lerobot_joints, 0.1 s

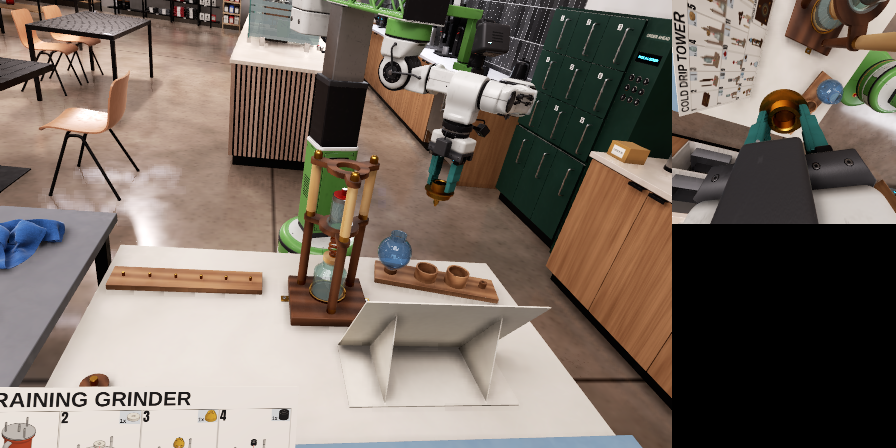R joints -33 91 83 91 -91 -97 15, 811 -120 431, 0 0 -100, -96 -29 0, 43. Torso joints 524. Base. Camera 1621 -808 818, -79 41 -47, 39 91 15
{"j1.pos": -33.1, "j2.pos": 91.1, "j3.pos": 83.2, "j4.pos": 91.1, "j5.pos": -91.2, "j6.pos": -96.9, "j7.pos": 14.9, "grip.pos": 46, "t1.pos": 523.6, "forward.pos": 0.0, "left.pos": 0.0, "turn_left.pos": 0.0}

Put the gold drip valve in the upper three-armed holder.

{"j1.pos": -28.0, "j2.pos": 94.2, "j3.pos": 81.5, "j4.pos": 90.2, "j5.pos": -94.3, "j6.pos": -98.6, "j7.pos": 16.2, "grip.pos": 35, "t1.pos": 525.0, "forward.pos": 0.0, "left.pos": 0.0, "turn_left.pos": 0.0}
